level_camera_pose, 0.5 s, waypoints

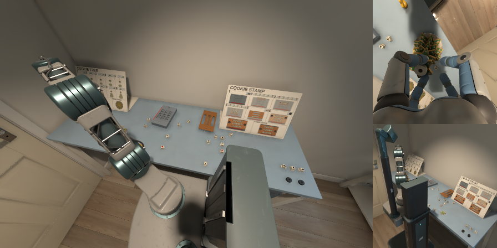R -500 485 452, 0 100 0, -100 0 8, 48, tips 0 -37 157, 30 0 156, 0 30 156, -35 0 157. Base. Head -78 50. Camera 703, 0 77 64, 100 0 0
R375621363500600500400500508048t500500500i500500500m500500500r500500500 B500500500 E500500

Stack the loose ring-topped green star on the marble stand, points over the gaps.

R375625363500600500400500508033t500504499r507501498
